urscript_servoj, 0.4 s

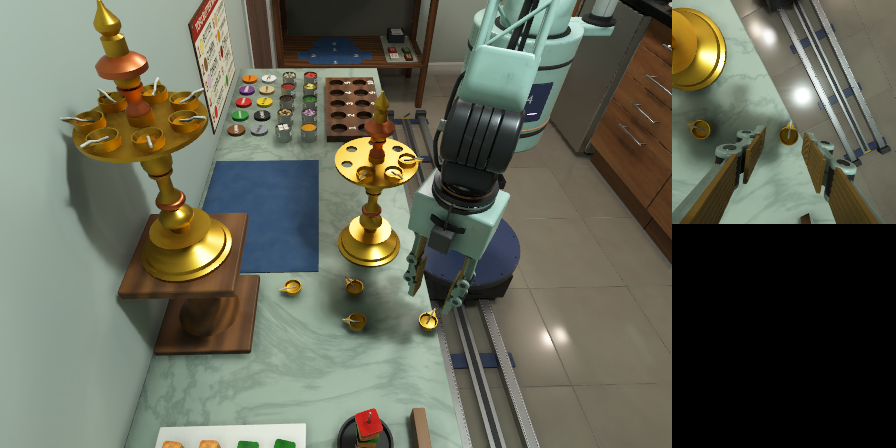R joints 27 55 99 -1 27 9, 741 -369 100, -1 -1 -100, 58 82 -1, 56. Torso joints 274. Camera 1197 -564 726, -71 2 -70, 3 100 1
servoj([0.4736, 0.9544, 1.7317, -0.0262, 0.4646, 0.1637])
rq_move(174)
set_torso([0.274])

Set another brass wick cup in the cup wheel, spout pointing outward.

servoj([0.4675, 0.9774, 1.7372, 0.0035, 0.4242, 0.1461])
